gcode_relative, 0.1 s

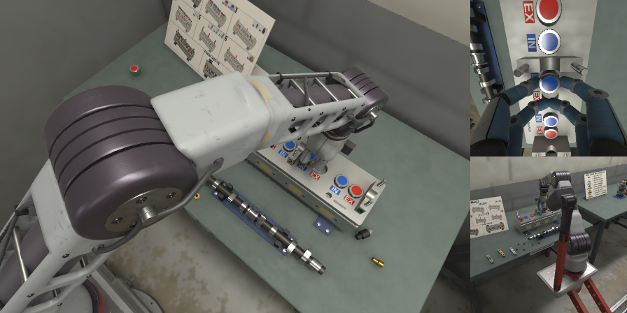R 898 -218 1025, 0 0 -100, 100 0 0, 28, tips 19 -20 147, 18 24 147, -18 6 142, -18 -6 142. Base. Camera 558 -249 1639, 32 28 -91, 65 -76 -1

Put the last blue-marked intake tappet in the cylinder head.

G91 G1 X0.5 Y-0.1 Z-1.2 A0.0 B0.0 C0.0 S13.8
